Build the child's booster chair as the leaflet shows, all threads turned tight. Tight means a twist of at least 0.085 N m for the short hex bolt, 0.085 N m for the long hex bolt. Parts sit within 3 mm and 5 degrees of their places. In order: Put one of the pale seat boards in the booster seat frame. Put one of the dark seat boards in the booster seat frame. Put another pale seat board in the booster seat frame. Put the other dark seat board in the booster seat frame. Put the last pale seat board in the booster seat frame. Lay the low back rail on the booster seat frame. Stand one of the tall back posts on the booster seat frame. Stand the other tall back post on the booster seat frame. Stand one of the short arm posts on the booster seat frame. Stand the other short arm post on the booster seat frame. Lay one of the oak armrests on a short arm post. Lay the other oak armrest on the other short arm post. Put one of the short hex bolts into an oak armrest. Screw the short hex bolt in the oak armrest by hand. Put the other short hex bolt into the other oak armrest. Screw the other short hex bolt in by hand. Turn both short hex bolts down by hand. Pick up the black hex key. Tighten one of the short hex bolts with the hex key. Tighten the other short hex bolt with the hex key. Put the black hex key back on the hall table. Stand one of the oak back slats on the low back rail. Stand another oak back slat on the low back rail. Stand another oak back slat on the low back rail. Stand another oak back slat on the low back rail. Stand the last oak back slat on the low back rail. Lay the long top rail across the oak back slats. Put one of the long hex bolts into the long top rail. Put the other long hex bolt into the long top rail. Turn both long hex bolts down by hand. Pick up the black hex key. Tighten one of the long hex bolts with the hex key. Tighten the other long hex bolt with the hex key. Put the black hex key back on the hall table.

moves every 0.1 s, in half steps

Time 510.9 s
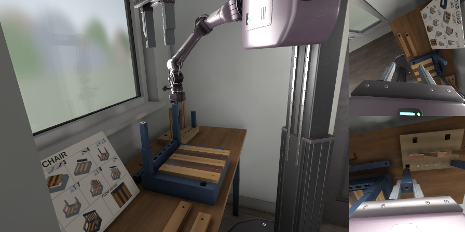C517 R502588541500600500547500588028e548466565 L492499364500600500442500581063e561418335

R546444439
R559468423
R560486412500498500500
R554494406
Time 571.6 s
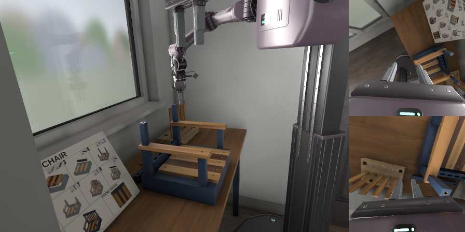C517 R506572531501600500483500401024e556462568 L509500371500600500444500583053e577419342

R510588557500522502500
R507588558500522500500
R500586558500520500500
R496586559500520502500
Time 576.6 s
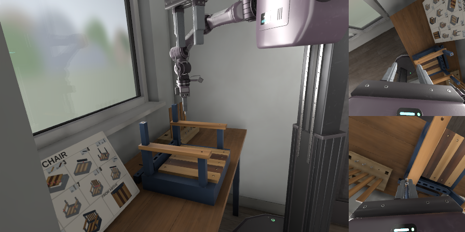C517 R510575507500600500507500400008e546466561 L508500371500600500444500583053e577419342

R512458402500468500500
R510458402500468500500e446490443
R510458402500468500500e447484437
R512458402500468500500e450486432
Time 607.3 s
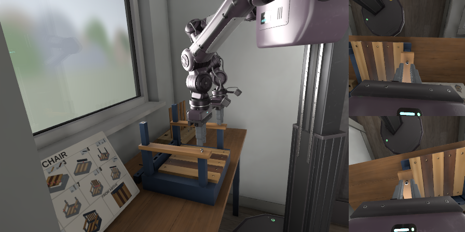C517 R550588484501600500448500414018e533475543 L518582416500600500452500412017e547469362

R504498501500500500500
hold
hold
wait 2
R502504500
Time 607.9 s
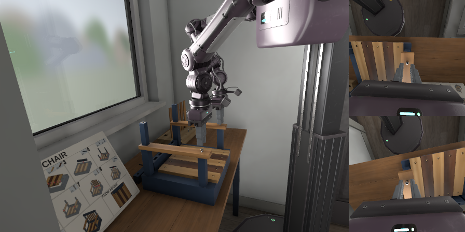C517 R550588484501600500448500414018e533474543 L518582416500600500452500412017e547469362

hold
hold
hold
R502498500500500500482
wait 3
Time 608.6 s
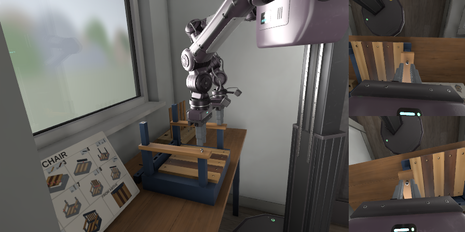C517 R550588484501600500449500414018e533475543 L518582416500600500452500412017e547469362

hold
hold
hold
hold
R502500500500508502500
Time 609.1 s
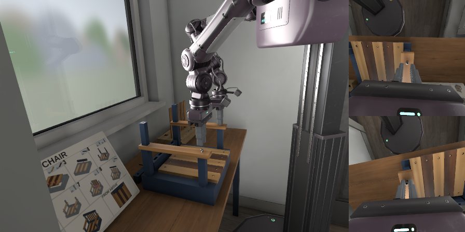C517 R550588484501600500448500414008e533475543 L518582416500600500452500412017e547469362

R502500500500528502500
R502500500500554500500
R502500500500582500500
R502500500500598500500
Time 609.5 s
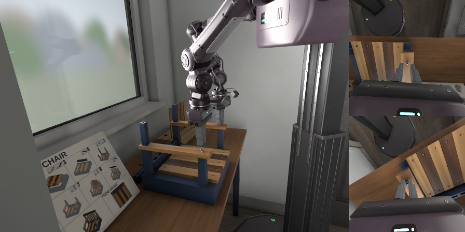C517 R550588484501600500425501434008e535477545 L518582416500600500452500412017e547469362

R502500500500604500500
R502500500500604500500
R502500500500606500500e512514507
R501500498500606500500
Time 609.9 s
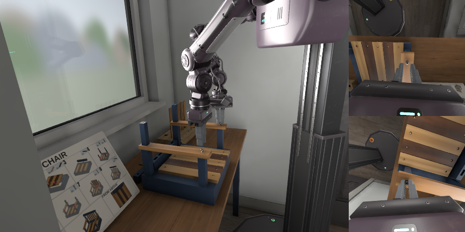C517 R550588484501600499402501518008e539481549 L518582416500600500452500412017e547469362

R501500498502604500500
R502500500502604500500
R502500500500606502500
R502498500500606502500
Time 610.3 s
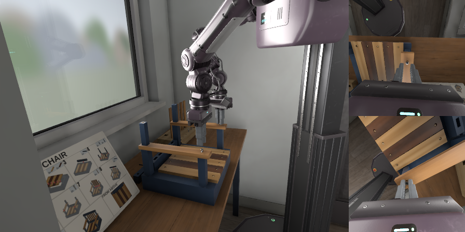C517 R550588484500600499444501583008e542485551 L518582416500600500452500412017e547469362

R502498500500604500500e509510504
R502500500500604500500
R502500500500606500500
R502498500500606500500
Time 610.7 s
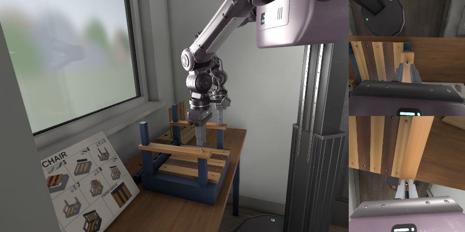C517 R550588484500600499511501599008e545487553 L518582416500600500452500412017e547469362

R502498500502604500500
R501498498502604500500e506512499
R501498498500606500500
R502498500500606502500
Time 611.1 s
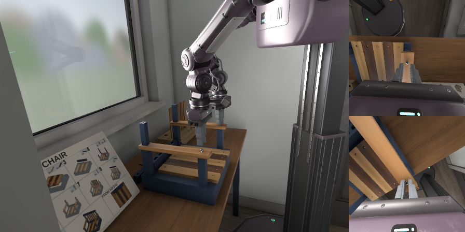C517 R550588484500600500585500552008e548490554 L518582416500600500452500412017e547469362

R504498499500604500500
R504498499500604500500e506510499
R502498500500606500500
R501498498500606500500
